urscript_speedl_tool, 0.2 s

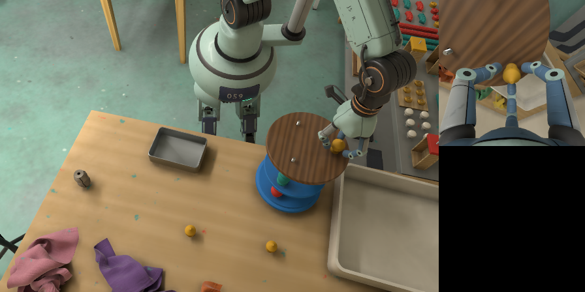R 342 679 433, 1 100 0, 100 -1 7, 39, tips 0 -28 146, 24 14 147, -24 14 146. Base. Camera 962, 5 85 52, 100 -6 0

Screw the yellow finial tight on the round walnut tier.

speedl(in_tool([0.000, 0.000, 0.000, 0.03, 0.04, -2.13]), a=5)
rq_move(185)
set_thumb([0.000, 0.000, 0.000])
set_index([0.000, 0.000, 0.000])
set_middle([0.000, 0.000, 0.000])
set_base([0.000, 0.000, 0.00])
